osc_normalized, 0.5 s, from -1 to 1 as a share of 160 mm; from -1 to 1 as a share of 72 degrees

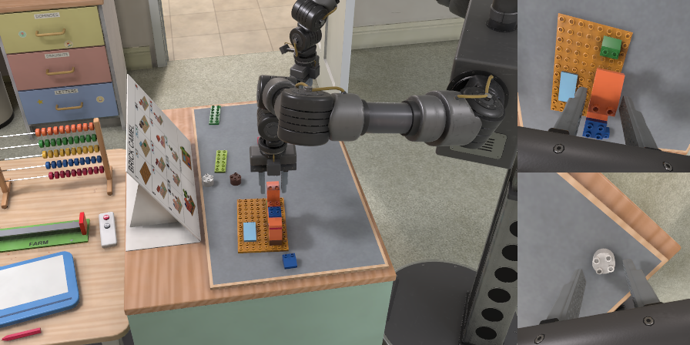R 577 -219 862, 0 0 -100, -18 -98 0, 48. L 500 299 930, 0 0 -100, -92 -38 0, 42. Base. Camera 93 1448 2035, 27 -71 -65, -94 -34 -2

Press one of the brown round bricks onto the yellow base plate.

[0.000, 0.000, 0.000, 0.000, 0.000, 0.000, 0.13, 0.037, -0.142, 0.241, 0.000, 0.000, 0.050, 0.24, 0.000, 0.000, 0.000]
